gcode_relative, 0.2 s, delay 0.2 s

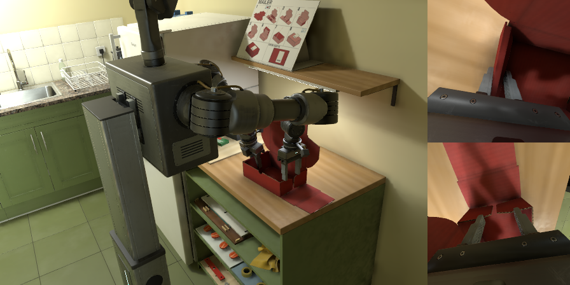R 522 -77 81, -2 1 -100, -100 -3 2, 61. L 523 138 36, 26 -2 -97, 2 -100 3, 23. Base. Camera -369 -974 843, 47 77 -43, 83 -55 -8

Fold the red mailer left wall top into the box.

T1 G91 G1 X0.0 Y0.0 Z0.0 A0.0 B0.0 C0.0 S62.1
T2 G91 G1 X-0.7 Y-0.3 Z0.2 A-0.1 B0.1 C0.1 S11.1
